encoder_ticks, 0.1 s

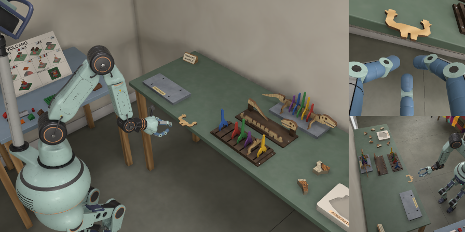R joints 35 31 137 -15 -58 107, 425 -274 16, 79 -34 -51, -46 -88 -13, 22, tips 0 -19 146, 16 9 146, -16 9 146. Torso joints 198. Base. Camera -700 -1202 1282, 61 47 -64, 58 -81 -5
2442,2405,3608,1879,1390,3260,22,0,-19,146,16,9,146,-16,9,146,198,0,0,2048

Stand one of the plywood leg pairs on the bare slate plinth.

2456,2485,3590,1857,1244,3309,22,0,-20,146,16,9,147,-16,9,147,198,0,0,2048
